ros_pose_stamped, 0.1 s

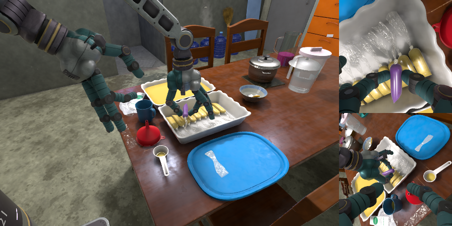R 584 209 329, 73 -3 -68, -54 -64 -55, 55, tips 0 -43 232, 37 164 207, 0 40 235, -37 164 207. L 834 275 78, 5 -5 -100, -86 51 -7, 22, tips 0 27 231, 37 -125 231, 0 -22 233, -37 -125 233. Camera 462 -353 619, 33 73 -60, 90 -43 -3
right_pose: {position: {x: 0.5840, y: 0.2088, z: 0.3285}, orientation: {x: -0.827, y: 0.397, z: -0.365, w: 0.157}}
right_gripper: {position: 0.0545}
right_thumb: {thumb_x: 0.0000, thumb_y: -0.0430, thumb_z: 0.2321}
right_index: {index_x: 0.0368, index_y: 0.1643, index_z: 0.2065}
right_middle: {middle_x: 0.0000, middle_y: 0.0398, middle_z: 0.2350}
right_ring: {ring_x: -0.0368, ring_y: 0.1643, ring_z: 0.2066}
left_pose: {position: {x: 0.8335, y: 0.2750, z: 0.0777}, orientation: {x: -0.492, y: 0.870, z: -0.033, w: 0.012}}
left_gripper: {position: 0.0215}
left_thumb: {thumb_x: 0.0000, thumb_y: 0.0274, thumb_z: 0.2311}
left_index: {index_x: 0.0368, index_y: -0.1252, index_z: 0.2315}
left_middle: {middle_x: 0.0000, middle_y: -0.0224, middle_z: 0.2330}
left_ring: {ring_x: -0.0368, ring_y: -0.1251, ring_z: 0.2325}

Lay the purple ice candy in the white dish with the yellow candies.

right_pose: {position: {x: 0.5829, y: 0.2085, z: 0.3292}, orientation: {x: -0.827, y: 0.397, z: -0.365, w: 0.158}}
right_gripper: {position: 0.0544}
right_thumb: {thumb_x: 0.0000, thumb_y: -0.0434, thumb_z: 0.2320}
right_index: {index_x: 0.0369, index_y: 0.1640, index_z: 0.2068}
right_middle: {middle_x: 0.0000, middle_y: 0.0399, middle_z: 0.2349}
right_ring: {ring_x: -0.0369, ring_y: 0.1640, ring_z: 0.2069}
left_pose: {position: {x: 0.8340, y: 0.2759, z: 0.0736}, orientation: {x: -0.495, y: 0.868, z: -0.035, w: 0.019}}
left_gripper: {position: 0.0068}
left_thumb: {thumb_x: 0.0000, thumb_y: 0.0109, thumb_z: 0.2253}
left_index: {index_x: 0.0369, index_y: -0.1250, index_z: 0.2316}
left_middle: {middle_x: 0.0000, middle_y: 0.0005, middle_z: 0.2240}
